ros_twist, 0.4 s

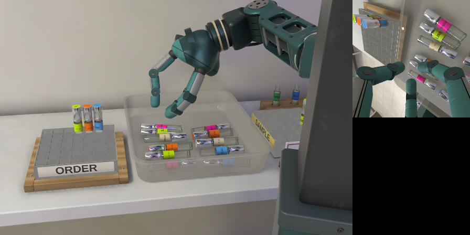R 259 329 97, -35 43 -83, 5 -88 -48, 26, tips 0 -21 152, 18 11 153, -19 11 152. Base. Camera -459 135 427, 88 21 -43, 24 -97 1

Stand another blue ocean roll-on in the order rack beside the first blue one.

twist: {linear: {x: 0.011, y: -0.166, z: -0.074}, angular: {x: 0.21, y: -0.49, z: 0.33}}
gripper: {position: 0.025}
thumb: {thumb_x: 0.000, thumb_y: 0.000, thumb_z: 0.000}
index: {index_x: 0.000, index_y: 0.000, index_z: 0.000}
middle: {middle_x: 0.000, middle_y: 0.000, middle_z: 0.000}
cmd_vel: {linear: {x: 0.000, y: 0.000}, angular: {z: 0.000}}
